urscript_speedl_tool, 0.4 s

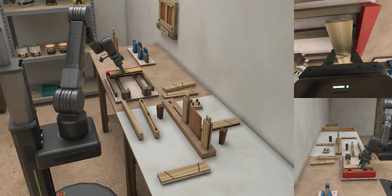R -167 783 1727, 38 92 12, -32 0 95, 49. Base. Camera 864, 0 50 87, 100 1 0

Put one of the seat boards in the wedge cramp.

speedl(in_tool([0.000, -0.005, -0.001, 0.00, 0.00, 0.00]), a=5)
rq_move(165)
set_base([0.000, 0.000, 0.000])
